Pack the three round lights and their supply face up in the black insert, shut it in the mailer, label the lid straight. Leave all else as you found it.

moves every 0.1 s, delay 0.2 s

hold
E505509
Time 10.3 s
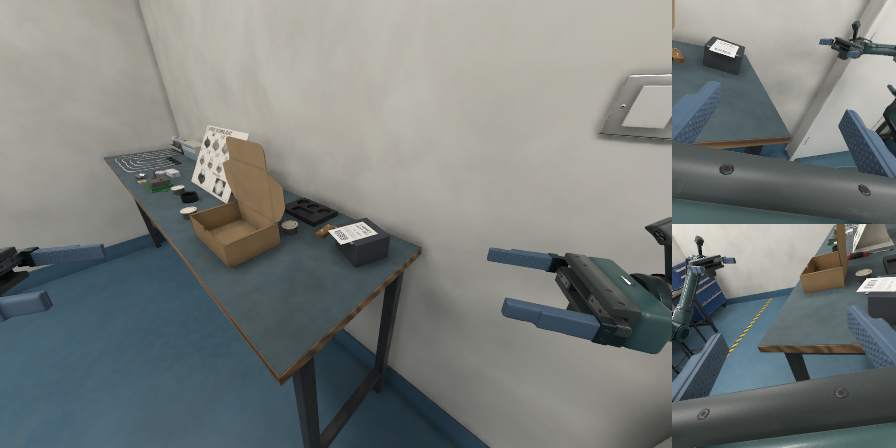C529 R553549311408507540540507591110e630526222 L418546309594507535535487407110e385592236 E493529

E516528
E526547
E528550
E520536
hold
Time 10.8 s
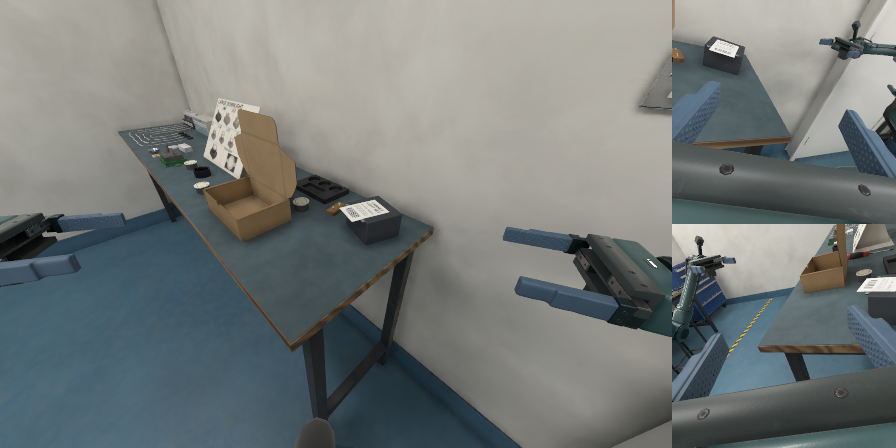C538 R559546308412507547547507588110e629523213 L425543317596507527528487405110e386589247 E498538

hold
hold
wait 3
R500499500 L500499500
R500496500e500496500 L500496500e500496500
R500491500e500490500 L500490500e500490500
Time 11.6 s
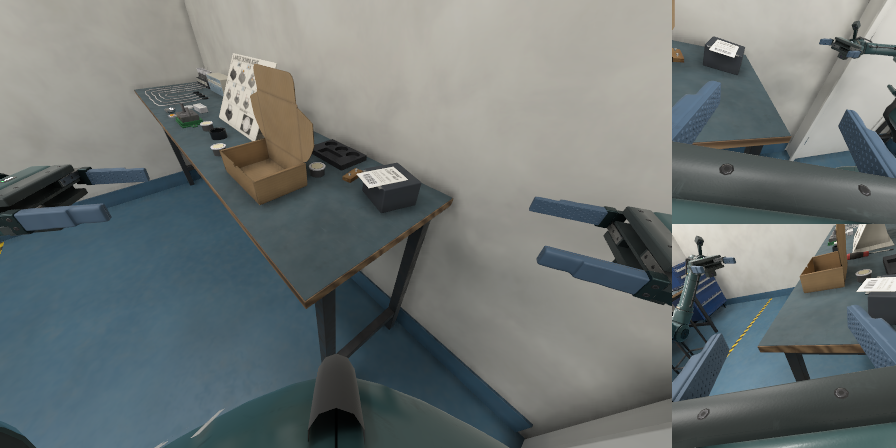C541 R562544307414507550551507586110e628521209 L428542320597507523524487404110e386587252 E500541

R500484500e500484500 L500484500e500484500
R500479500e500480500 L500479500e500480500
R500474500e499477499 L500475500e499476501
R500473500e499477499 L500473500e498475502
R500476500e500478499 L500476500e499477501
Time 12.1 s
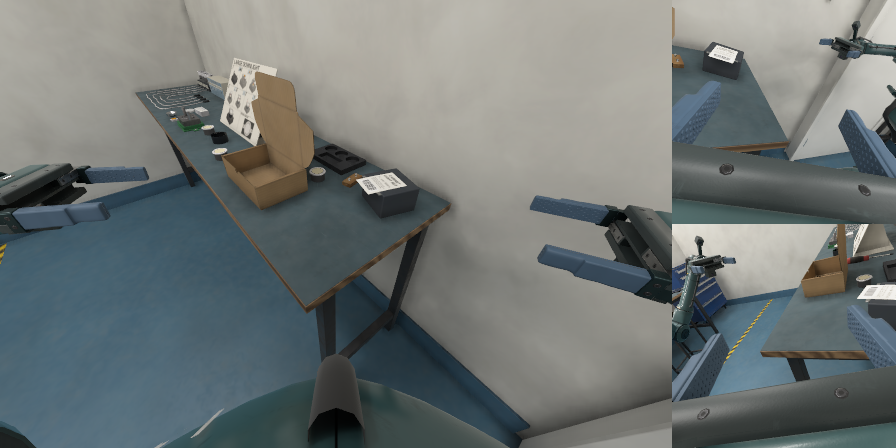C541 R562544307414507550551507586110e628520209 L428541320597507523524486404110e386586253 E500541

R500479500e500479500 L500478500e500479500
R500479500e500479500 L500479500e500479500
R500480500e500479500 L500480500e501480500
R500479500e500479500 L500480500e501479500
R500479500e500478500 L500479500e500479500
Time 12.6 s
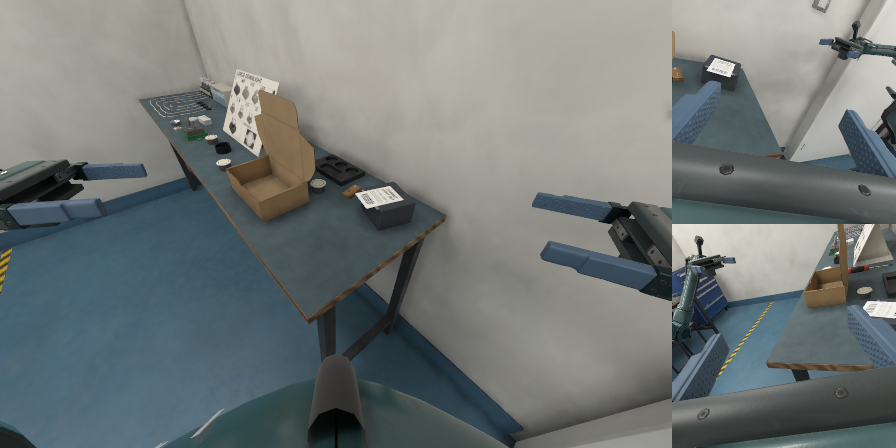C541 R562542307414507550551507586110e628520209 L428540320597507523524487404110e386585253 E500541

R500479500e500479500 L500479500e500479500
R500480500e500479500 L500480500e500479500
R500480500e500479500 L500480500e501479499
R500478500e500478500 L500478500e500478500
R500478500e500478500 L500478500e500478500
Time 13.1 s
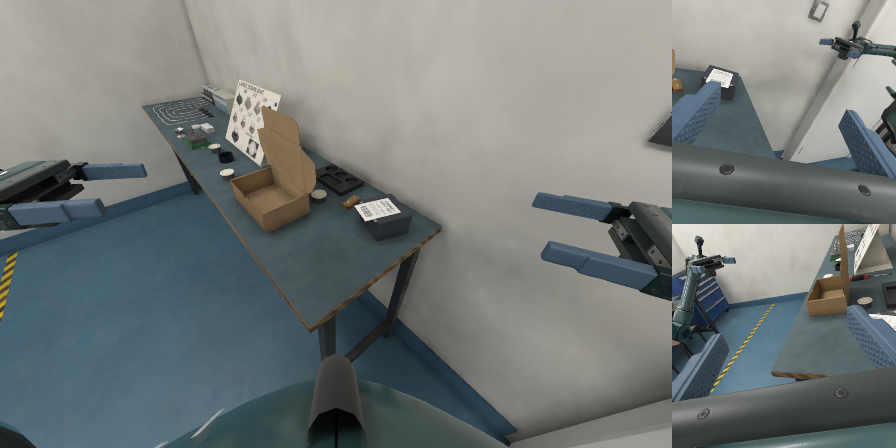C541 R562543307414507550551507586110e628520209 L428540320597507523524487404110e386585253 E500541

R500479500e500479500 L500479500e500479500
R500479500e500479500 L500479500e500479500
R500481500e500480501 L500481500e501480499
R500486500e501481502 L500486500e502483497
R500493500e501489502 L500493500e502491498
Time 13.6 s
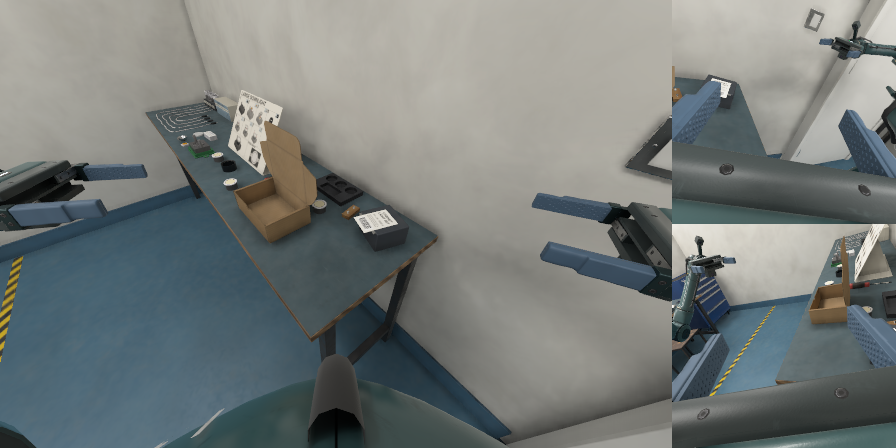C541 R562543307414507550551507586110e628520209 L428540320597507523524487404110e386585253 E500541

L500498500
hold
hold
hold
hold
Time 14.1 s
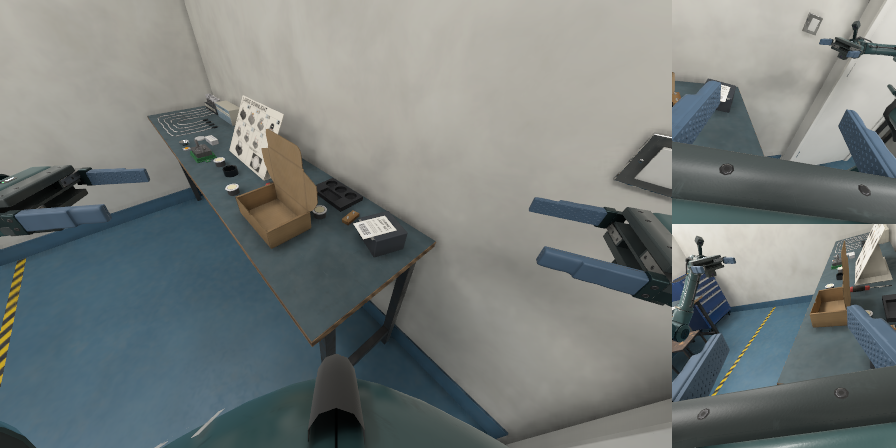C541 R562544307414507550551507586110e628521209 L428542320597507523524487404110e386587252 E500541

R499500500
R497501499499498500500
R494502497498496499500
R491503494497494498500e502501506
R487505491495491497500e504503507
R484507488494489495500e504504511
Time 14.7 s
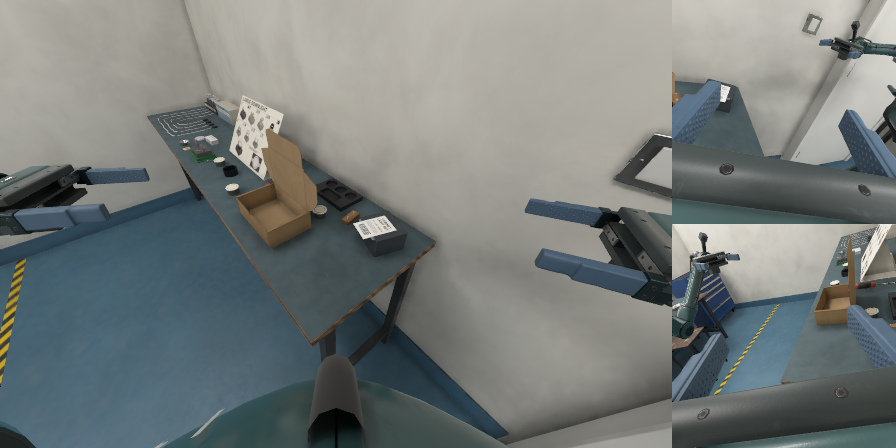C541 R560545305412509546547509588110e629522211 L428542320597507523524487404110e386587252 E500541

R482510487492487494500e506504513
R482513485491486492500e506506516
R484516484489486489500e506506518
R487519484488487486500e505506521
R490522485488489484500e504507523
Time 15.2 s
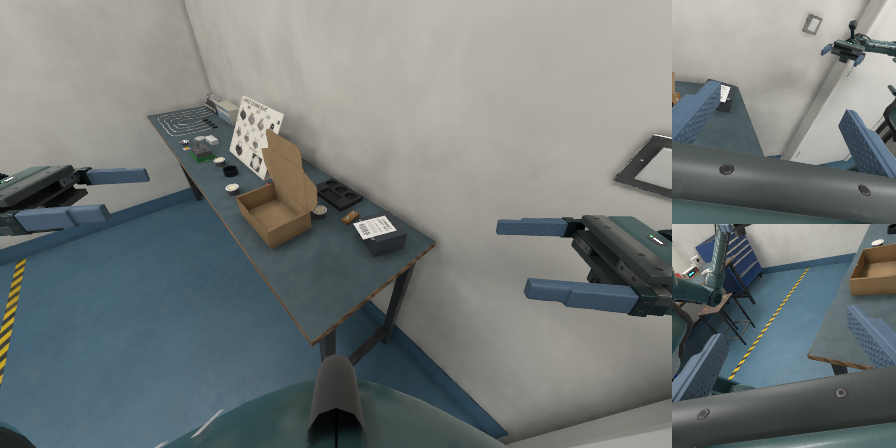C541 R551551298406526522527518595110e631524218 L428542320597507523524487404110e386587252 E500541

R494525489488491482500e505508523
R498526493489494479500e505511524
R503526499490498477500
R508524506492503476500
R512523513494508476500
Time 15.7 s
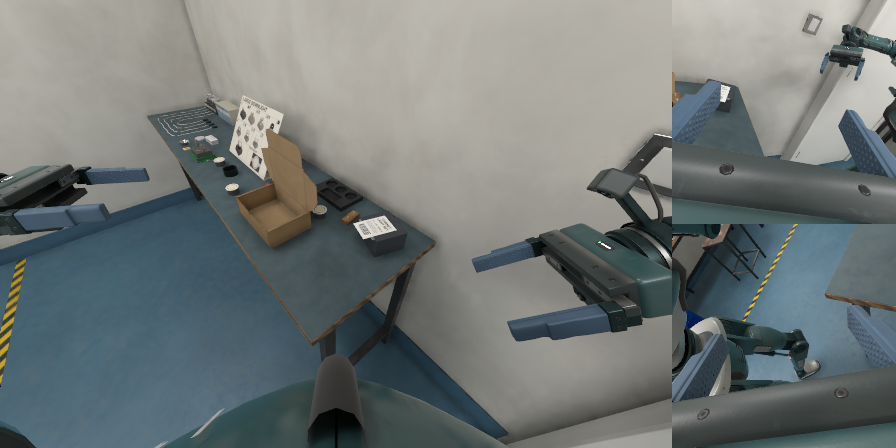C541 R548564294419559501523529593110e634529230 L428542320597507523524487404110e386587252 E500541

R515519521498513476500
R516513528501517478500
R517507533503521481500
R517501536506525484500
R517496538508527488500e496516521
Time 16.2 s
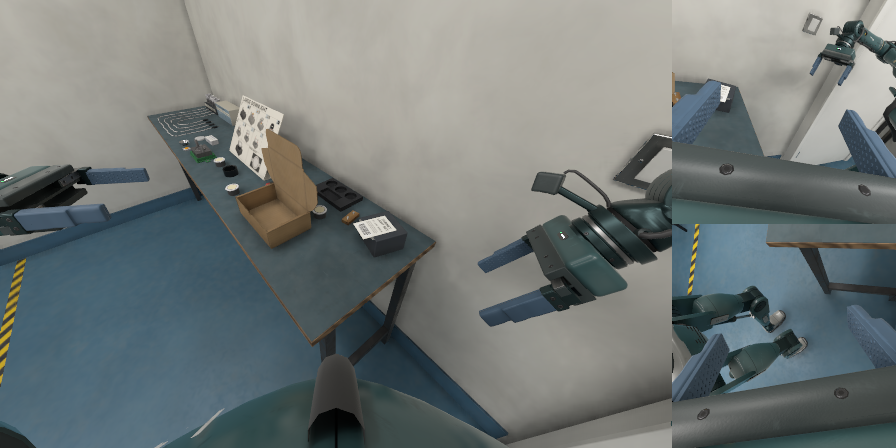C541 R556572305450585514554518582110e634537243 L428542320597507523524487404110e386587252 E500541

R516491538509528491500e496519522
R514489536510528495500e495519521
R512486533511527498500e494515519
R510486529510525500500e494515519
R509485525510522502500e493512517
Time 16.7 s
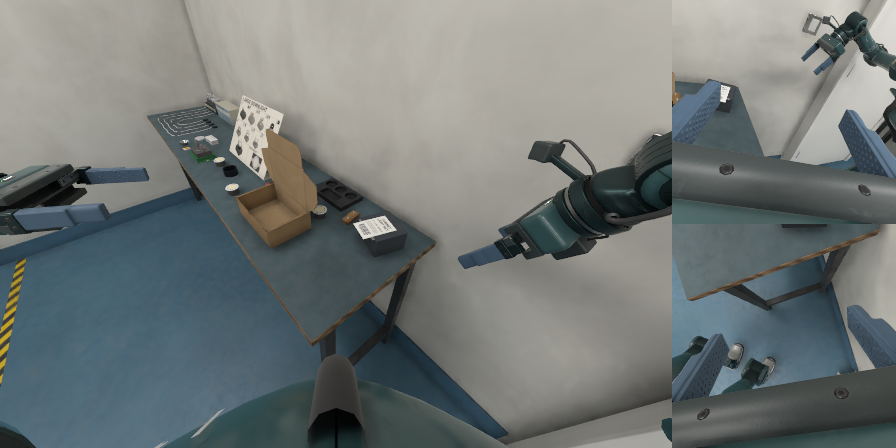C541 R563568324477586546588498548110e632545254 L428542320597507523524487404110e386587252 E500541

R507485522509519503500e494510515
R506487517508517504500e495507511
R505489513507514504500e494507510
R503492509505510503500
R501495506503506502500
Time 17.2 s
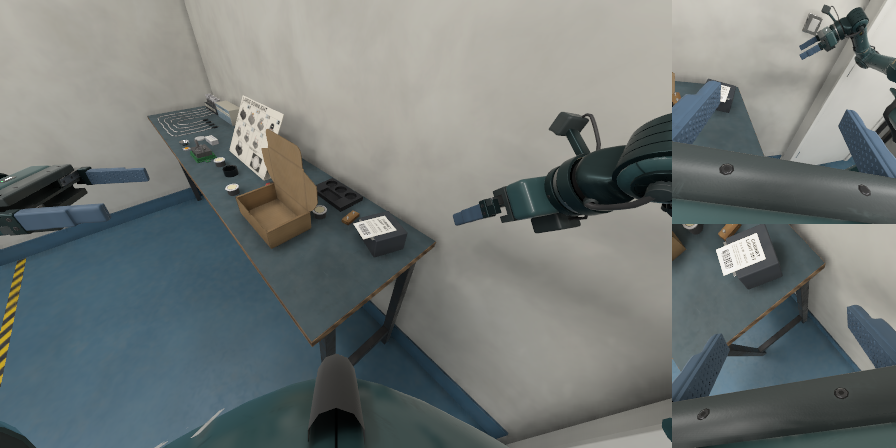C541 R567561334491576564599499515110e629550261 L428542320597507523524487404110e386587252 E500541

R501497503
hold
hold
L500500500499499501500
L499501502496492504500
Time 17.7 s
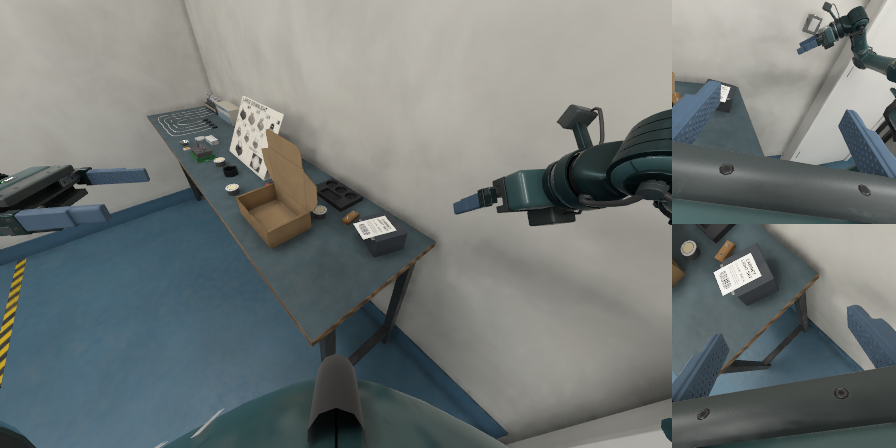C541 R568559336493575566599500510110e628551263 L428542320597507523524487404110e386587252 E500541

L499503504493485508500
L498503503492482510500
L498503504492481511500
L497503504491481511500
L497503503491481511500
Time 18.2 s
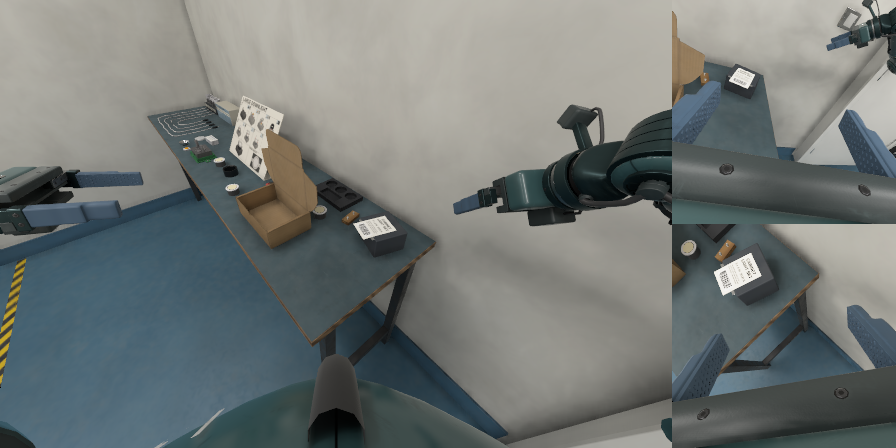C541 R568559336493575566599500510110e628551262 L427543322587523544548481415110e382584245 E500541

L496503503491481511500
L496503503492482510500
L497502502495488506500
hold
hold
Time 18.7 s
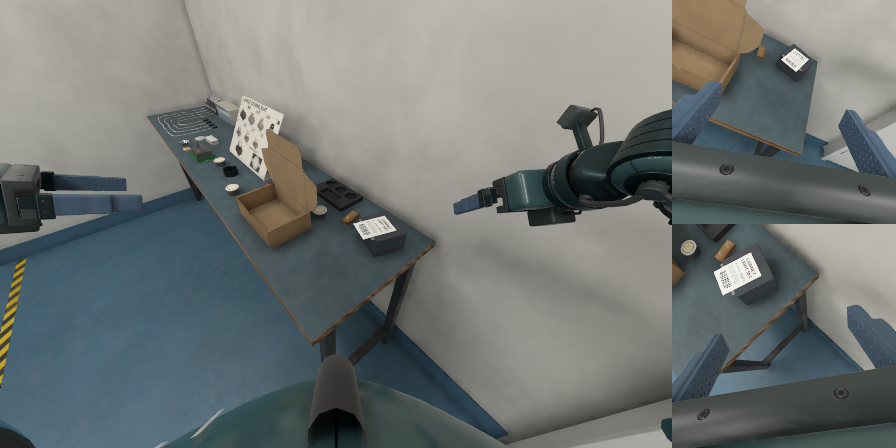C541 R568559336493575566599500510110e628551262 L426545323564545563575481436110e375574240 E500541

hold
hold
B501503500
B501506499
B502509499
B502512498
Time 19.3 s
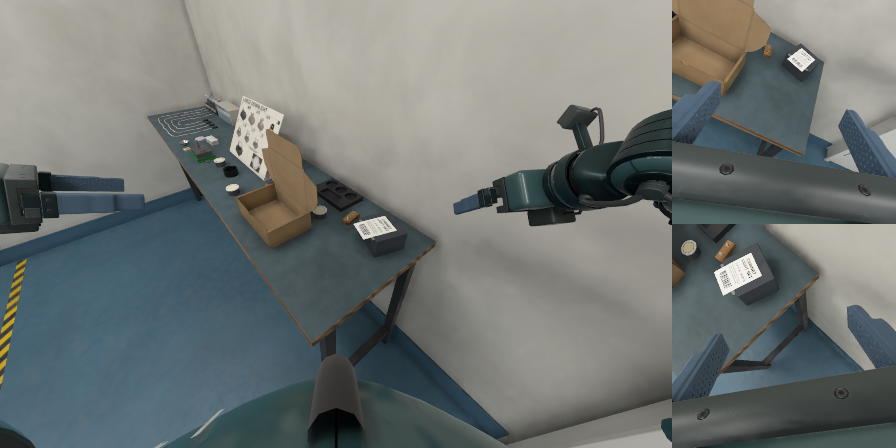C541 R568559336493575566599500510110e628551262 L426545323564545563575481437110e375575240 E500541

B503516498
L500500500 B504519497
B505521497
B505523497
B506526497
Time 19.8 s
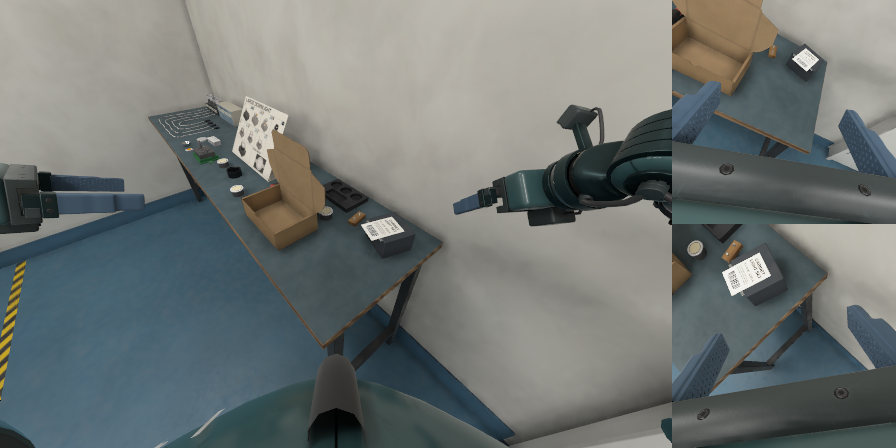C541 R568559336493575566599500510110e628551262 L426545323564545563575481437110e375575240 E500541

B506529496
B507531495
B507533495
B507534495
B508536495
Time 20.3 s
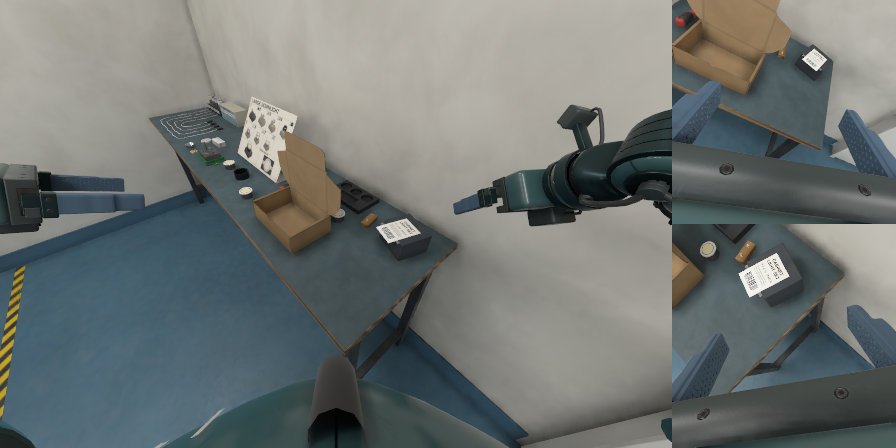C541 R568559336493575566599500510110e628551262 L426545323564545563575481437110e375574240 E500541

B508538495
B508539495
B508540495
B509541494
B509541494
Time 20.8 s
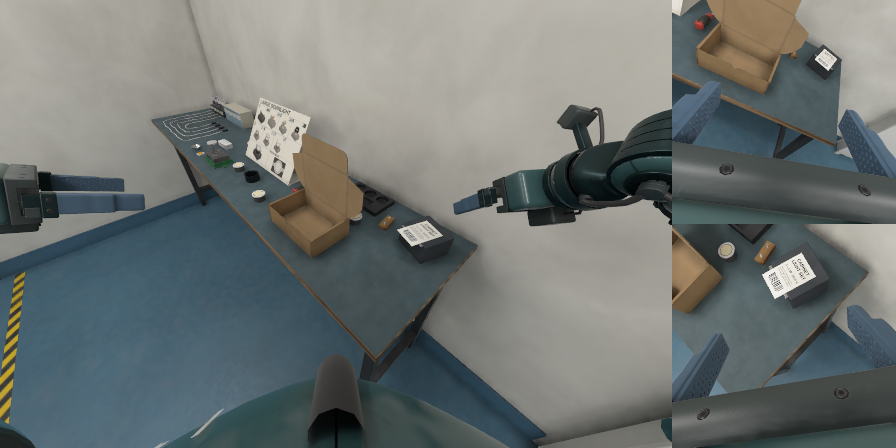C541 R568559336493575566599500510110e628551263 L426545323564545563575481437110e375574240 E500541

B509541494
B509541495
B509541495
B509540494
B509540494
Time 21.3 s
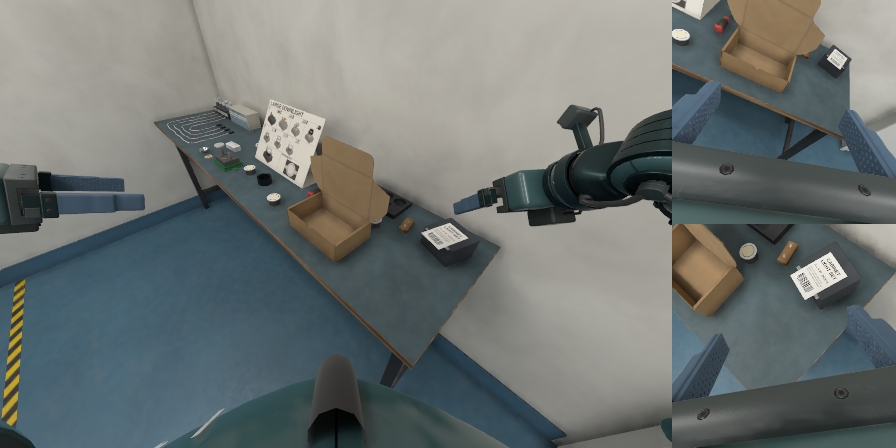C541 R568559336493575566599500510110e628551262 L426545323564545563575481437110e375574240 E500541

B508539495
B508538495
B508536495
B508534495
B507532496
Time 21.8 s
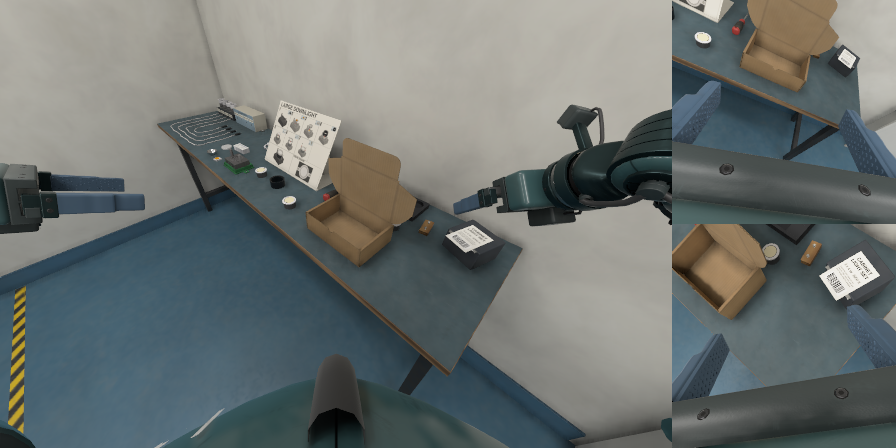C541 R568559336493575566599500510110e628551263 L426545323564545563575481437110e375574240 E500541

B506530496
B506528496
B505526496
B505523497
B504520497
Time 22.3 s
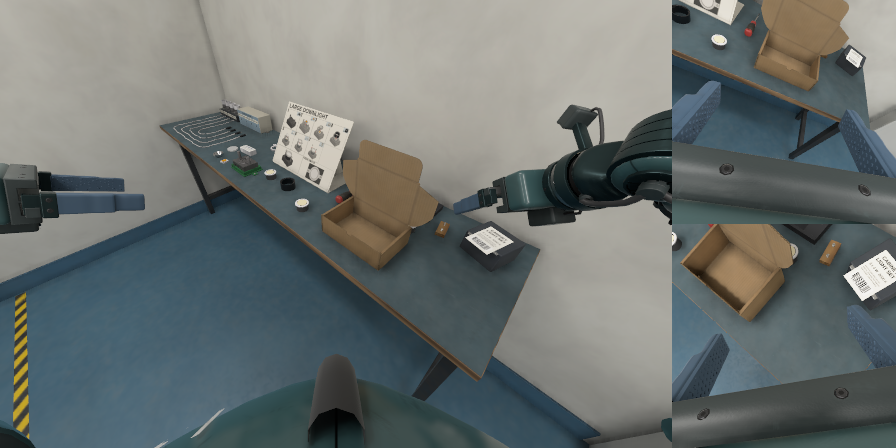C541 R568559336493575566599500510110e628551262 L426545323564545563575481437110e375574240 E500541

B504518497
B503515498
B503512499
B502508499
B501505499
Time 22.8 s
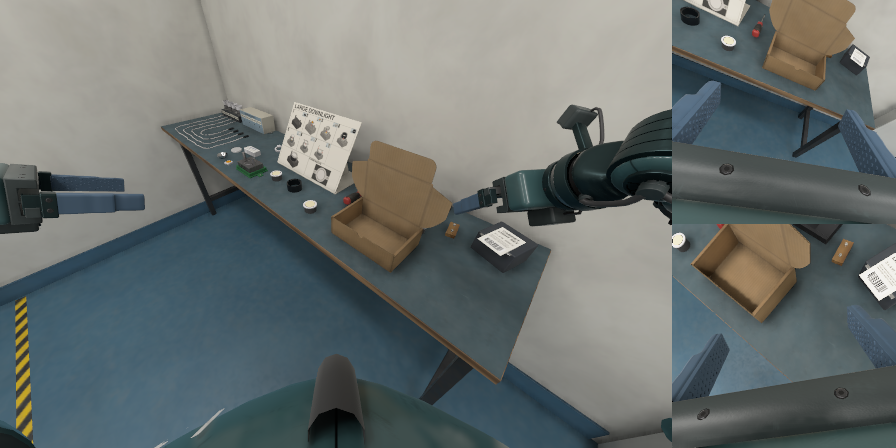C541 R568559336493575566599500510110e628551262 L426545323564545563575481437110e375574240 E500541

hold
B505501498
B515502493
B527503488
R500502503500500500500 B538505483
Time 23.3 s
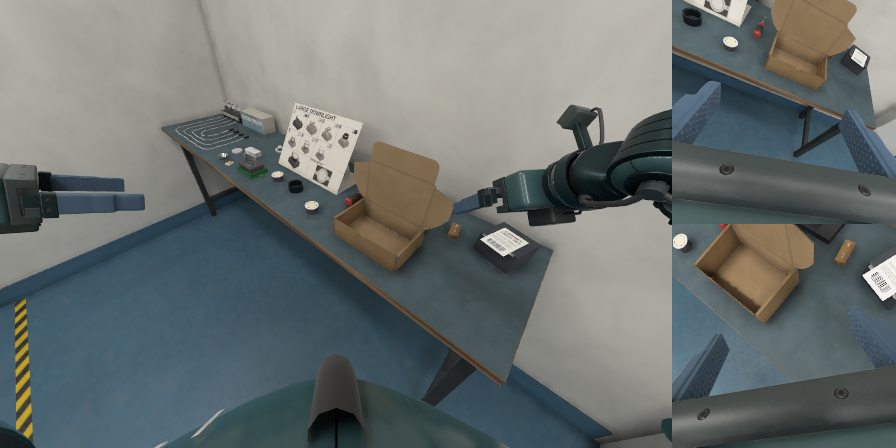C541 R568559336493574566599500510110e628551263 L426545323564544563575481437110e375575241 E500541

B548506480
B555507476
B562507473
B566507471
B569507470
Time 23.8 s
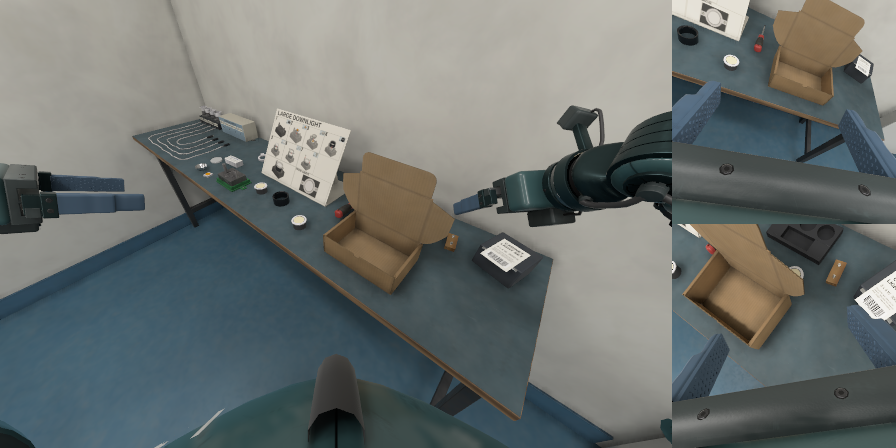C541 R568559336493574567599500510110e628551262 L426545323564545563575481437110e375575240 E500541

B569507470
B568507470
B565507471
B561507473
B554506476
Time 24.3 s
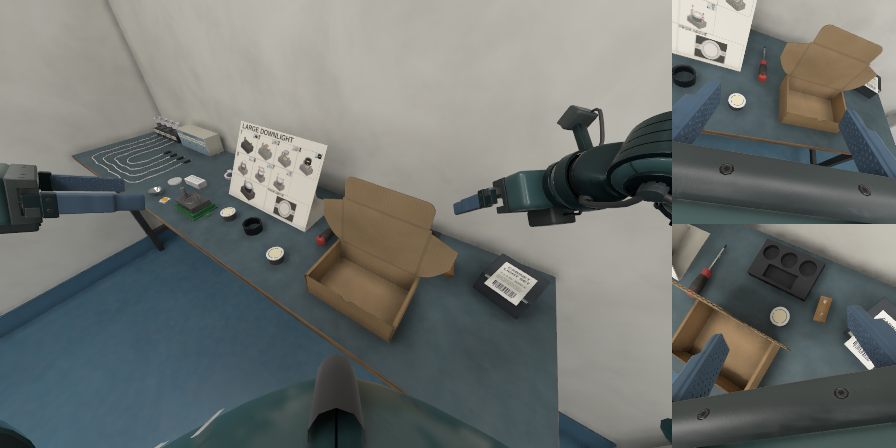C541 R568559336493574566599500510110e628551262 L426545323564545563575481437110e375574240 E500541

B545505480
B536504484
B525503489
B514502494
hold
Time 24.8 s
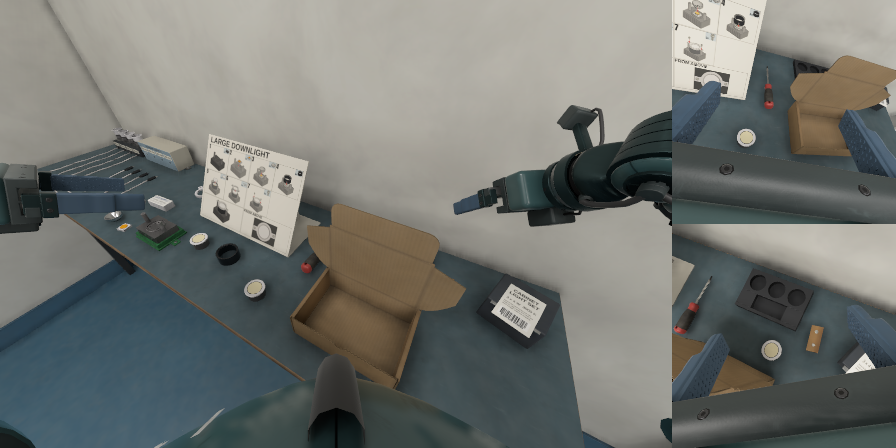C541 R568559336493575566599500510110e628551262 L426545323564545563575481437110e375574239 E500541

hold
hold
hold
hold
R495517511499492499460
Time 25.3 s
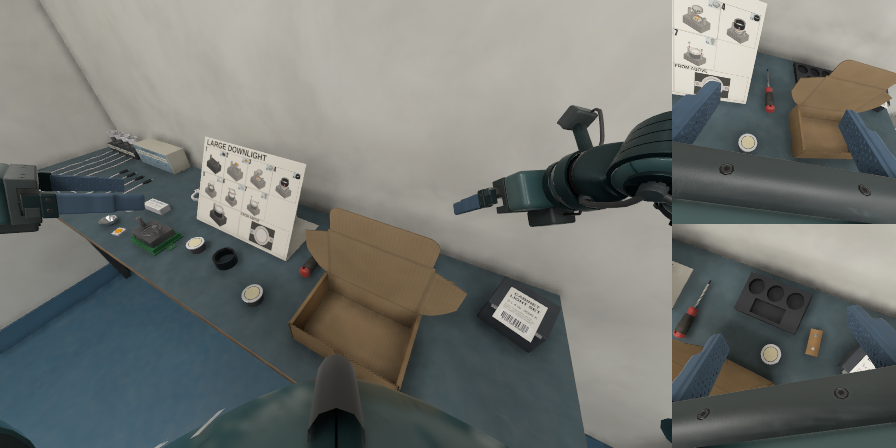C541 R568559336493574566599500510110e628551262 L426545323564545563575481437110e375575240 E500541

R489534521497485498460
R487544527496481498460
R486543527496481498460
R487542526497481498460
R486542526497481498460
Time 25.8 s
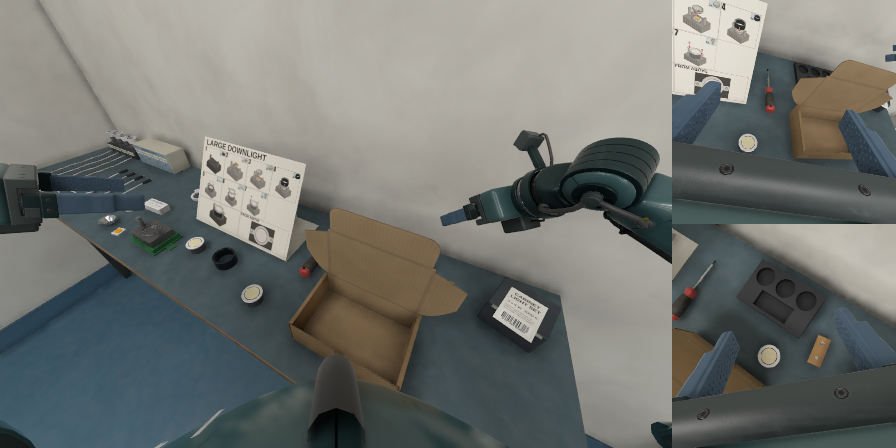C541 R563575346480578559594498534080e625558265 L426545323564545563575481437110e375574240 E500541

R487542526497481498460
R487542526497481497466
R488542525497481497500
R488542525497481498500
R488541525497481498500
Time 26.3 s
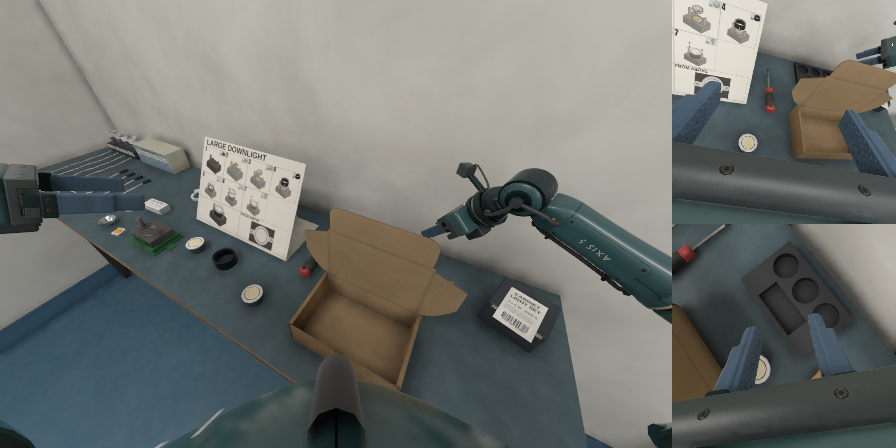C541 R556597359466583545577498564035e616568274 L426545323564545563575481437110e375575240 E500541

R488541525497481497500
R488542525497481497500
R489539523497482498500
R494525515498489499500
R498509506500496499500
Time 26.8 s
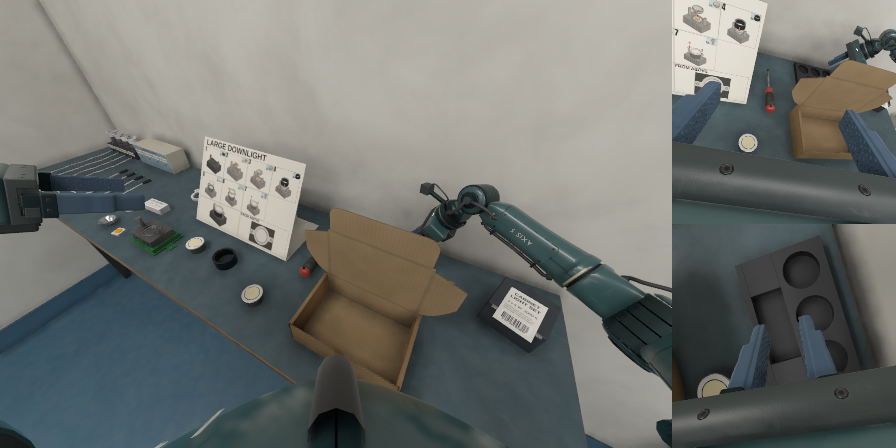C541 R550619372456586526551500586028e601573288 L426545323564545563575481437110e375574240 E500541

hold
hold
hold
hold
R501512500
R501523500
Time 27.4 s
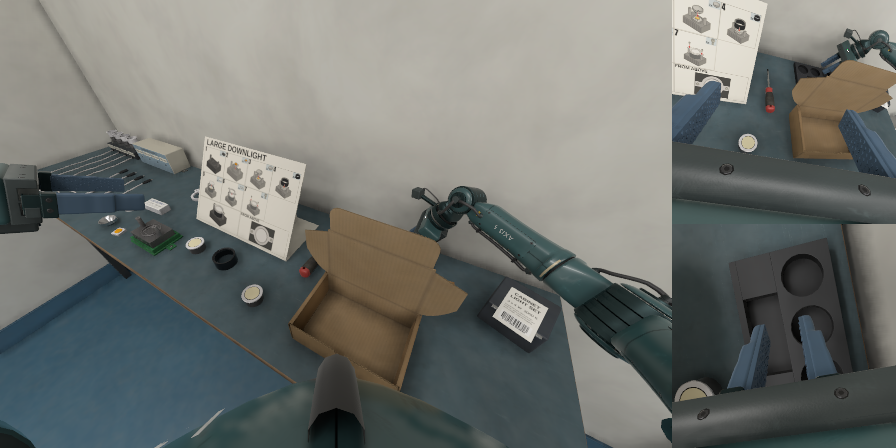C541 R549621374456587524548500588028e598574289 L426545323564545563575481437110e375574240 E500541

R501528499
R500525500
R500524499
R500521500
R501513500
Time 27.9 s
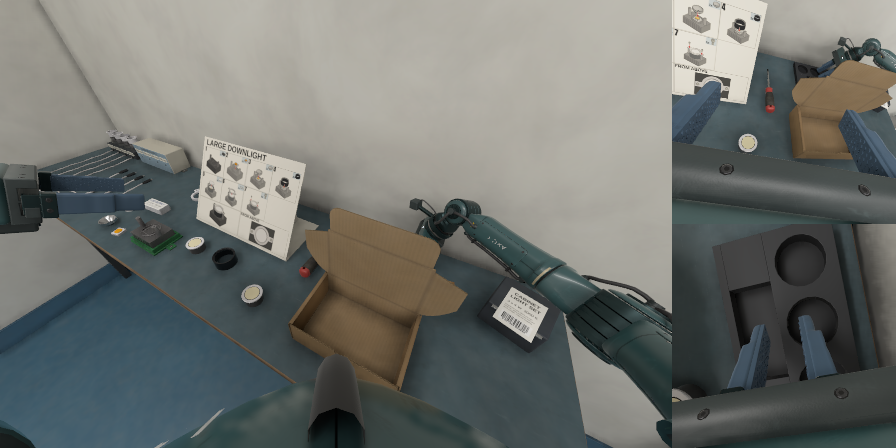C541 R550632373456587524548500588028e595578289 L426545323564545563575481437110e375575240 E500541

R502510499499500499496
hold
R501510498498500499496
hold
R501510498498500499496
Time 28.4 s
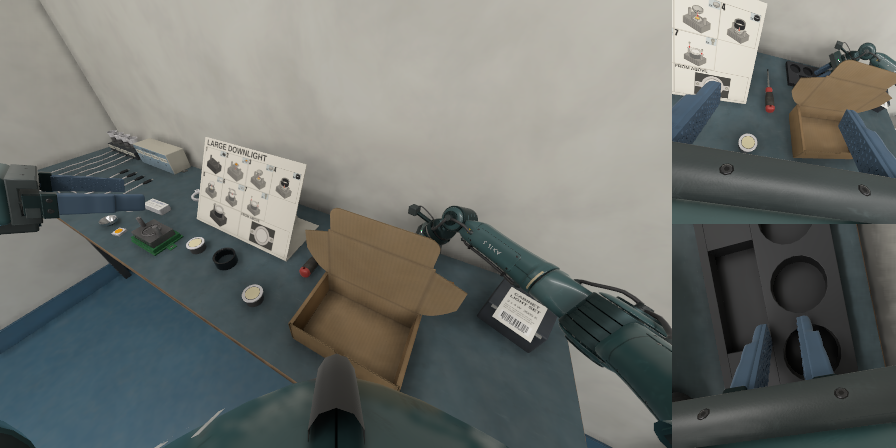C541 R550634374456586526549499587025e595578289 L426545323564544563575481437110e375575240 E500541

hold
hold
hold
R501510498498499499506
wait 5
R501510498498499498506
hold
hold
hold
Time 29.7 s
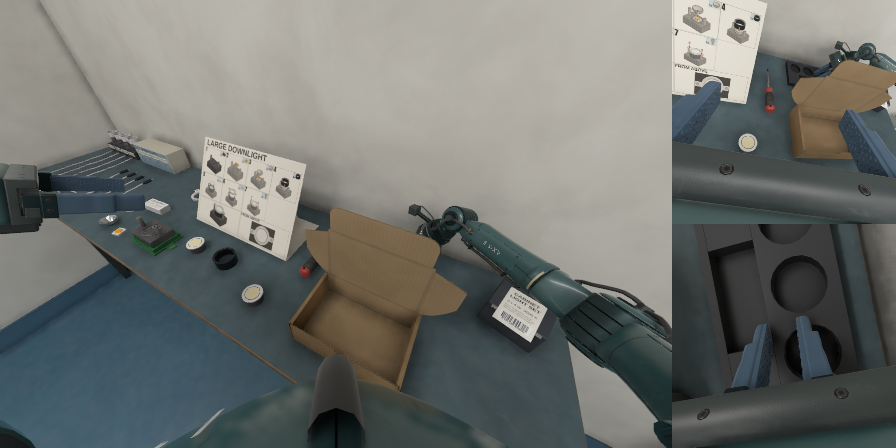C541 R550634374456586526549499587024e595578289 L426545323564544563575481437110e375575240 E500541

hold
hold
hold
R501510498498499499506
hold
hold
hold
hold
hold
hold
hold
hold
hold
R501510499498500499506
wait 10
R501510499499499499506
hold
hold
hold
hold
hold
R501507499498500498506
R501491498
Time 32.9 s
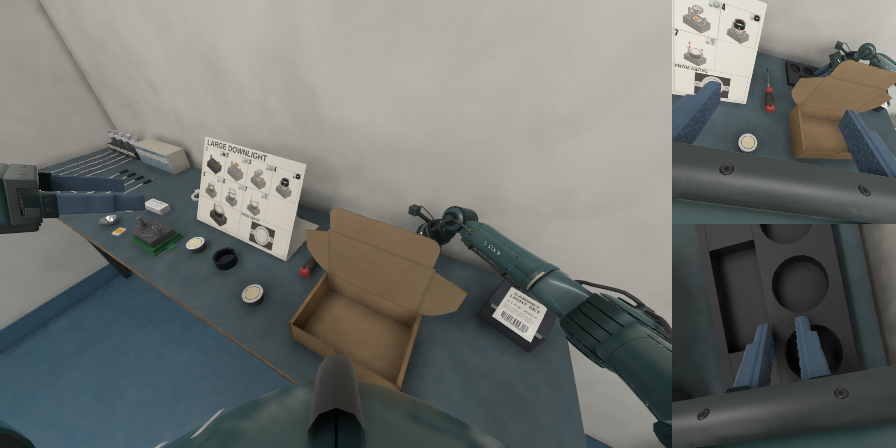C541 R550634374455586526549499587022e595578289 L426545323564544563575481437110e375575240 E500541

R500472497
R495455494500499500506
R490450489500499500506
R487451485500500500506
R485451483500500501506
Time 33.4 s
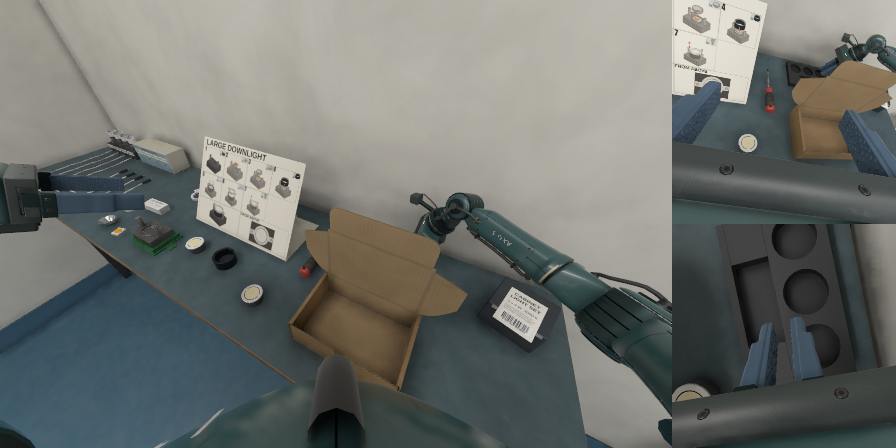C541 R548619371457587524548499588014e600573288 L426545323564545563575481437110e375574240 E500541

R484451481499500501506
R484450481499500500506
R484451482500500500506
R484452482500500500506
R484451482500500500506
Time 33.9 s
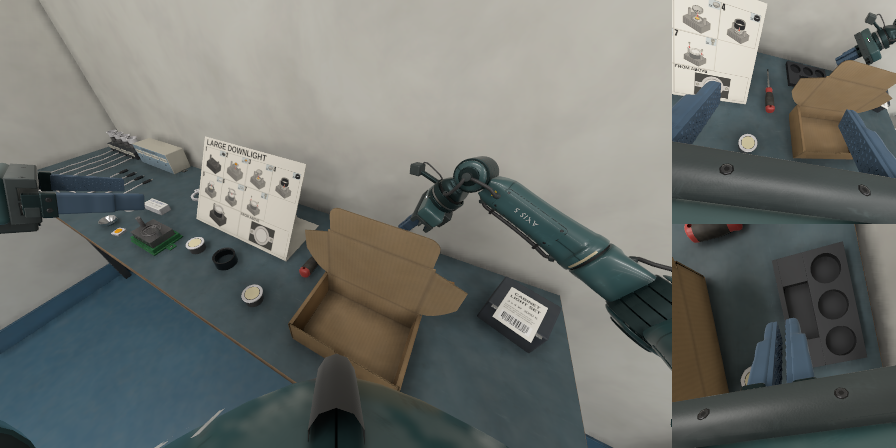C541 R540594361457587525549500587002e605566289 L426545323564545563575481437110e375574240 E500541

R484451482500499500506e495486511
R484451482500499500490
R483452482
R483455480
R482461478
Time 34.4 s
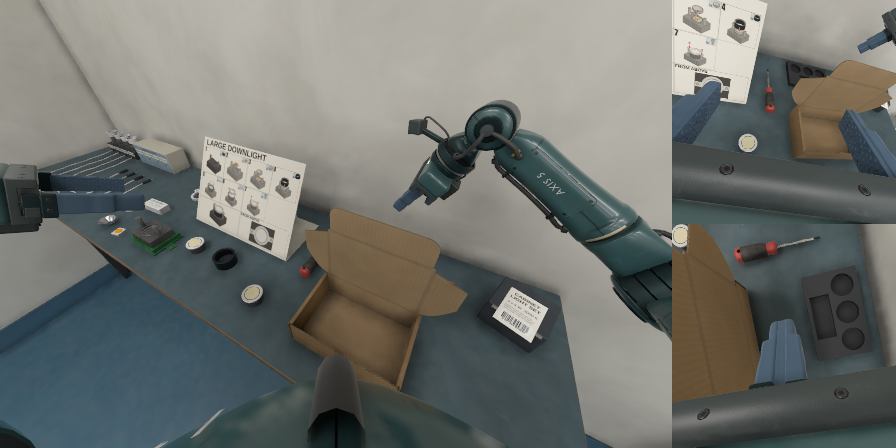C541 R531568352457587525549499587000e603557294 L426545323564545563575481437110e375574240 E500541

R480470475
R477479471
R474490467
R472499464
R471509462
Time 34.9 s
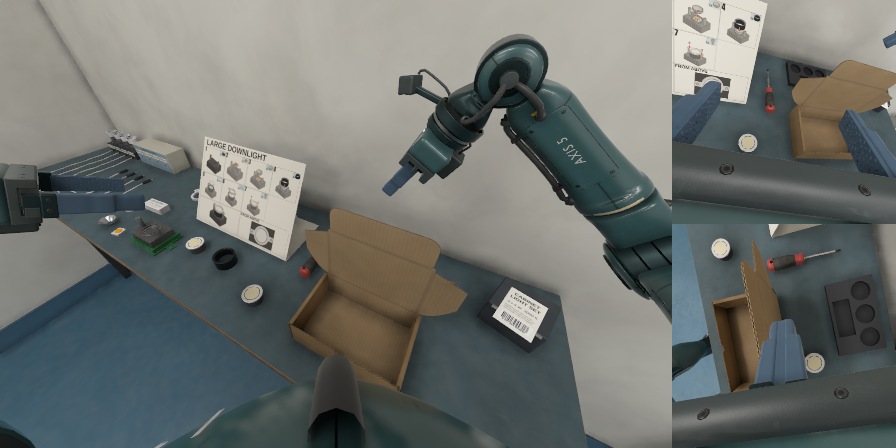C541 R520554338457587525549499587000e599551299 L426545323564545563575481437110e375575240 E500541

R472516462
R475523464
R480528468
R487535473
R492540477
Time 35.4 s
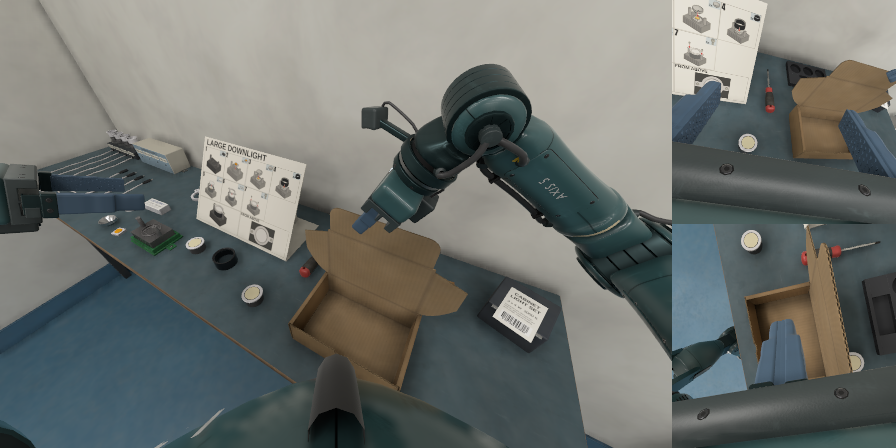C541 R507563319457587525549499587000e594556301 L426545323564545563575481437110e375575240 E500541

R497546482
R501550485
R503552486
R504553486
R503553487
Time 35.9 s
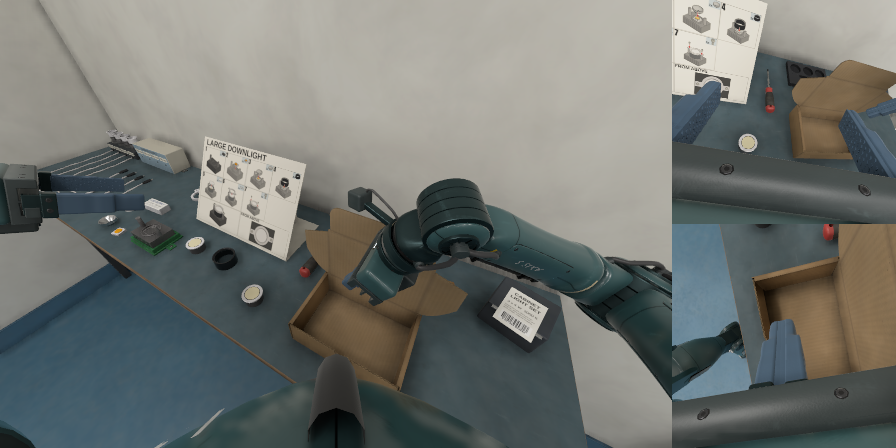C541 R505587310457587524548500587000e598569293 L426545323564545563575481437110e375575240 E500541

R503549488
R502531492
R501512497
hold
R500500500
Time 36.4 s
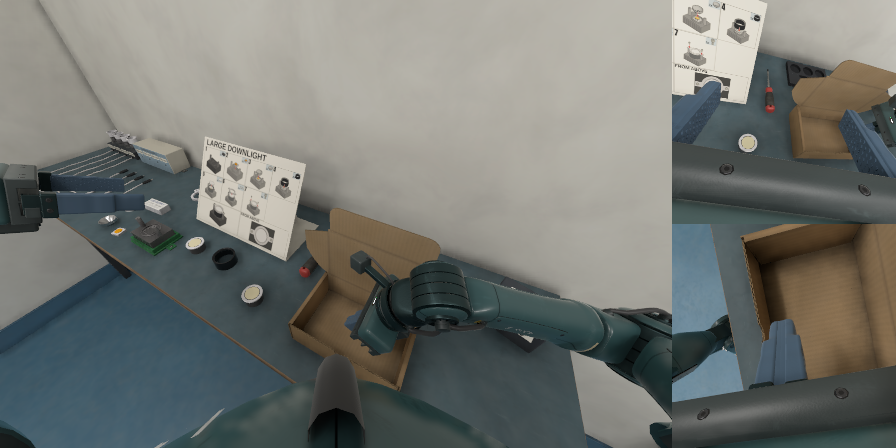C541 R506606305456587524548499588000e602578283 L426545323564545563575481437110e375575240 E500541

R501496501500501500528
R504480507499501500500
R508462514499500499500
R511452517499499498500
R511451517499499498500
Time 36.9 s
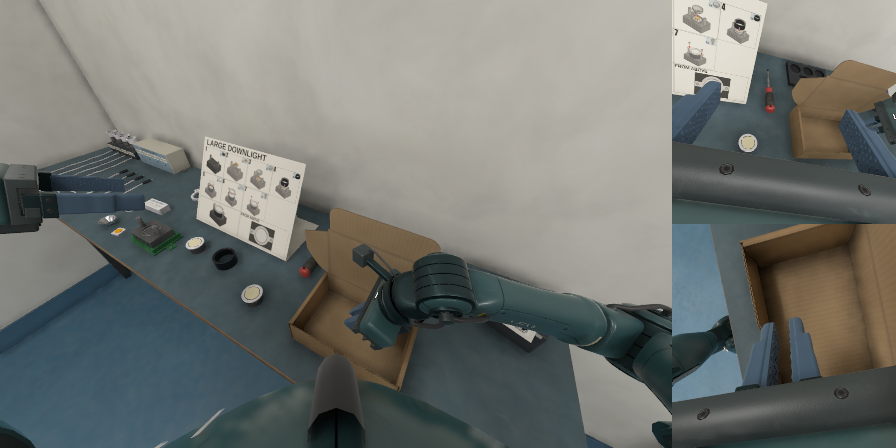C541 R508598308457587524549500587021e602574286 L426545323564545563575481437110e375575240 E500541

R511452517499500498500
R511452518499500498500
R511454519
R511456521499500498500
R512463524
